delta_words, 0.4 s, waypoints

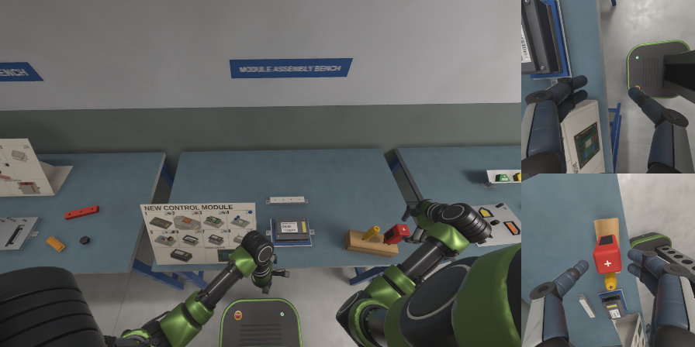R 516 726 276, 1 100 1, -17 1 -99, 55, tips 0 -37 146, 12 35 146, -12 36 147. L 37 861 158, 25 95 19, -14 23 -96, 58, tips 0 38 145, 12 -37 147, -12 -37 146. Base. Camera 968, 0 82 58, 100 0 0

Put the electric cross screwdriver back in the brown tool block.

R left 38 up 43 near 38 tipaway 0 open 1t500500500i500500500m500500499 L right 0 close 1t500499500i500499500m500499500 B500501500
